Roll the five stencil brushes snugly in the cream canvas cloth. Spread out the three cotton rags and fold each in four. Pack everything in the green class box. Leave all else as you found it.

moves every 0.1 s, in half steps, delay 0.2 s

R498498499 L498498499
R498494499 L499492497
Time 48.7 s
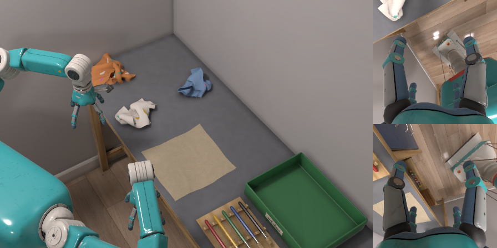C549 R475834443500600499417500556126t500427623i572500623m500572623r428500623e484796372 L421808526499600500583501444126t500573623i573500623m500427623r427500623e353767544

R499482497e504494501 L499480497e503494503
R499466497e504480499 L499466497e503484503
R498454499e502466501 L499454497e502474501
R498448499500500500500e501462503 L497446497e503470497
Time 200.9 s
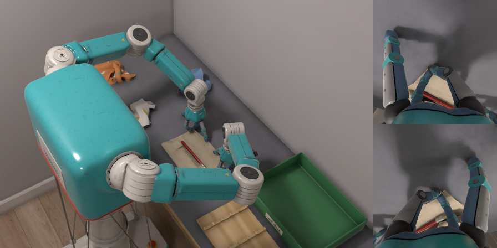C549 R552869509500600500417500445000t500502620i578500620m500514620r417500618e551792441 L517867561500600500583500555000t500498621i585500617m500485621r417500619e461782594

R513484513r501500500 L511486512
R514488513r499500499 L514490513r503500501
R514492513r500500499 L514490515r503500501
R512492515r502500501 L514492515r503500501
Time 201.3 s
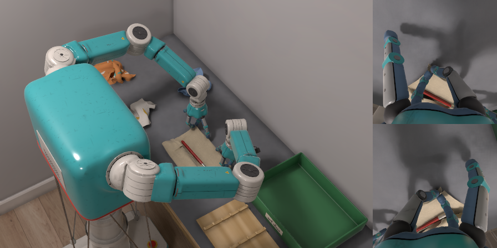C549 R555865512500600500417500445000t500502620i576500622m500514621r419500620e551790443 L520864564500600500583500555000t500498621i585500617m500485621r421500621e461781594

R514492515r504500502 L516492516r502500501
R516492514r505500502 L516492514
R516492516r503500501 L514492515
R514492515r502500501 L514492515
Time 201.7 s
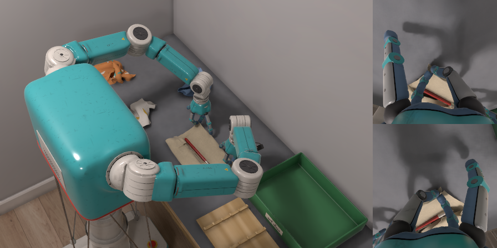C549 R557865515500600500417500445000t500502620i575500622m500514621r421500621e551790446 L523863567500600500583500555000t500498621i585500617m500485621r424500622e462781593

R514492513 L514492515
R513494513 L513492513
R511494512 L511492510
R509494510 L509494510
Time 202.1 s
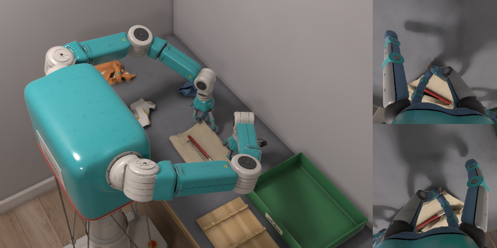C549 R561863518500600500417500445000t500502620i575500622m500514621r424500622e550790449 L526862570500600500584500555000t500498621i585500617m500485621r425500622e463781592

R507494505 L506496506
hold
hold
hold
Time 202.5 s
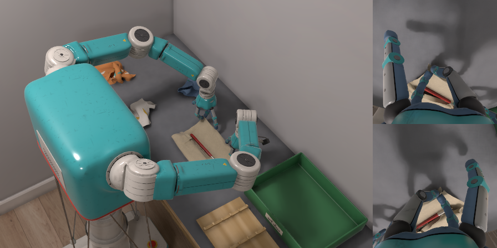C549 R563863520500600500417500445000t500502620i575500622m500514621r424500622e549789452 L528861572500600500583500555000t500498621i585500617m500485621r425500622e463781591

R505496504 L505496504
R512496508 L512496508
R518496515 L517496512
R522498516 L520498515
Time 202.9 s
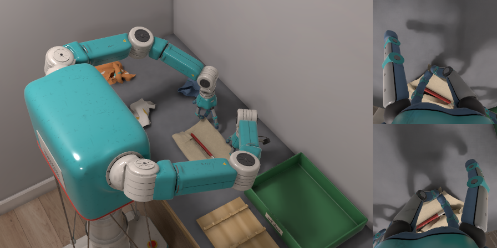C549 R564863520500600500417500445000t500502620i575500622m500514621r424500622e549789452 L529861572500600500584500555000t500498621i585500617m500485621r425500622e464782590

R522496516 L522496516
R523494514 L523494514
R519488513 L518488510
R512482508 L511480506
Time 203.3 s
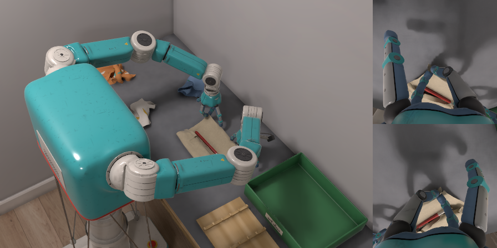C549 R569862524500600500417500445000t500502620i575500622m500514621r424500622e547789457 L534861576500600500584500555000t500498621i585500617m500485621r425500622e466783586

R498476499501500498500 L498474499501500498500
R488472492501500496500 L489472494501500496500
R485472488501500496500 L482472490503500497500
R484472486503500497500 L481472487503500497500
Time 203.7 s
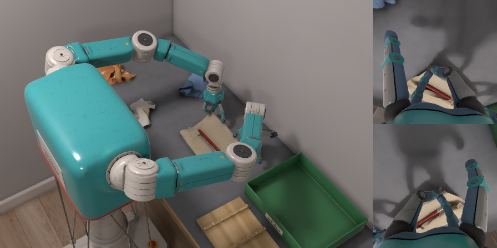C549 R570859525501600500417501445000t500502620i575500622m500514621r424500622e547788459 L535857577501600500584499555000t500498621i585500617m500485621r425500622e467782585

R482472485504500495500 L481474487504500495500
R479474486504500495500 L481474487502500494500
R479476486504500495500 L479474486502500494500e486472523
R480476485504500495500 L479476486504500495500e487472519
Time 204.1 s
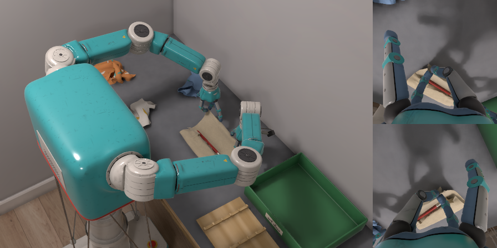C549 R567853522504600503417505445000t500502620i575500622m500514621r424500622e550785453 L532852574504600503583495555000t500498621i585500617m500485621r425500622e464777591

R478478484504500495500 L475480485504500495500e488472517
R476480483504500495500 L476482483504500495500e486476516
R474482483505500493500 L474482485505500493500
R474484483505500493500 L474484483505500493500
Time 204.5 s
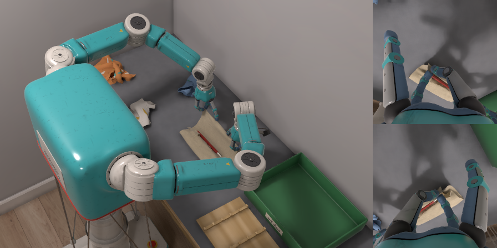C549 R562849519508600506417510445000t500502620i575500622m500514621r424500622e552782447 L527848571508600505583490555000t500498621i585500617m500485621r425500622e461771595

R474486483504500495500 L474484483504500495500
R475488481504500495500 L472490482504500495500
R473492480505500493500 L472492482504500495500
R473494480505500493500 L472494482504500495500
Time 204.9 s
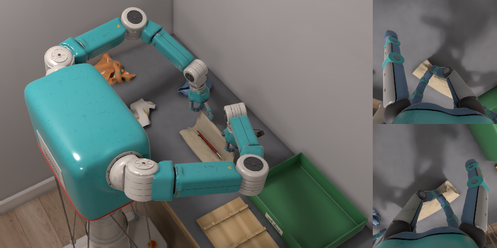C549 R557847516513599509418515445000t500502620i575500622m500514621r424500622e553780442 L522845568513599508583485554000t500498621i585500617m500485621r425500622e458766598

R473496480504500495500 L472496482505500493500
R473498480502500494500 L472498482505500493500
R472502482503500492500 L472500482505500493500
R472502482505500493500 L472502482504500495500
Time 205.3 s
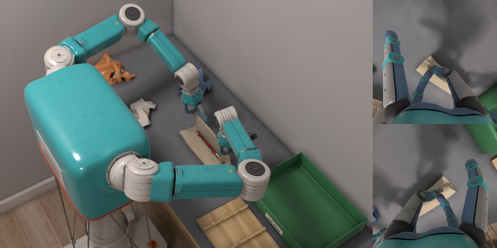C549 R552846512517598512418521446000t500502620i575500622m500514621r424500622e554780437 L517845564518598511582479554000t500498621i585500617m500485621r425500622e456764600

R473504480505500493500 L472504482504500495500
R475506481505500493500 L474506483505500493500
R474510483505500493500 L474510483505500493500
R476512483504500495500e499508489 L475512485505500493500
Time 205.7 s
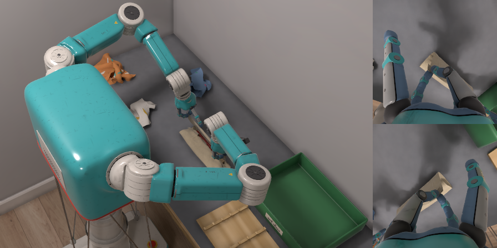C549 R546847509523596515420527446000t500502620i575500622m500514621r424500622e554781434 L511846561522596514581474553000t500498621i585500617m500485621r425500622e455763601

R480512485504500495500e498508493 L477514486504500495500
R483510488504502495500e499506496 L481512487504500495500
R484508490504502495500e499510497 L485510488
R488506492 L488506492501500496500
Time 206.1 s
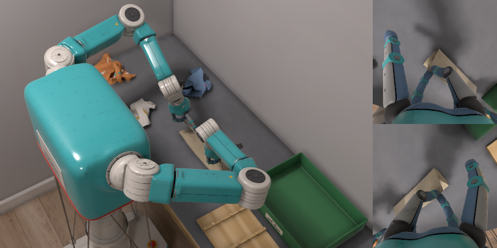C549 R541850506527595518421532448000t500502620i575500622m500514621r424500622e554782432 L506849558527595517579468552000t500498621i585500617m500486621r425500622e456764601

R491502495501500498500 L493500495
hold
L498498499
L498498499
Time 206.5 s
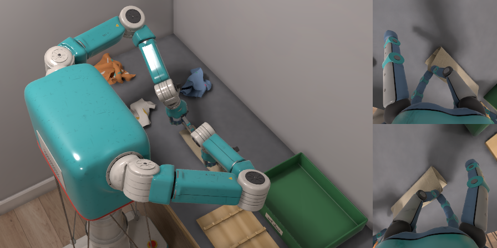C549 R539852504529594519421534448000t500502620i575500622m500514621r424500622e554784431 L505850556529594518578466552000t500498621i585500617m500486621r425500622e456766601

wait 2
R497494497 L496494499
R495490496 L495490496
R494488494 L491488495
R492488493 L491488495
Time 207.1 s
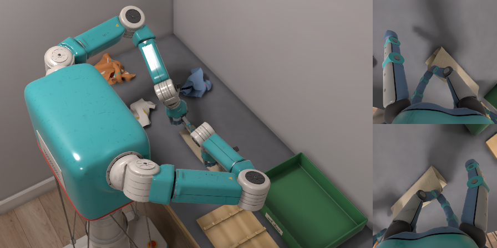C549 R539852504529594519421534448000t500502620i575500622m500514621r424500622e554784431 L504850556529594518579466552000t500498621i585500617m500486621r425500622e456766601

R492488493 L491488495
R492486493 L491486495
R491486495 L491486495
R491488495 L491486495
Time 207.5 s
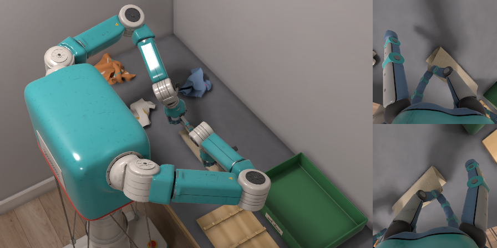C549 R538850503529594519421534448000t500502620i575500622m500514621r424500622e554783431 L503848555529594518578466552000t500498621i585500617m500486621r425500622e456765601

R492488493 L491488495
R492488493 L491488495e503490497
R494488494 L491488495e501486496
R494488494 L493488495e501492496
